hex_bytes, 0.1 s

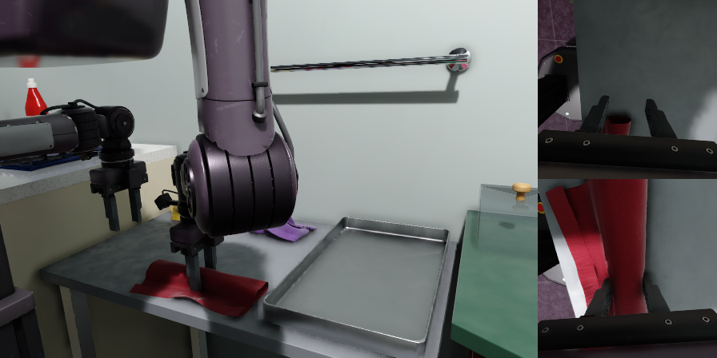R -141 368 697, 0 100 0, 45 0 89, 40. L -318 283 806, 0 100 0, 47 0 88, 50. Base. Camera 1104, -1 25 97, 100 4 0

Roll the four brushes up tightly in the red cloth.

8068007FB80B7FD800A948008008008008008008BA800800800
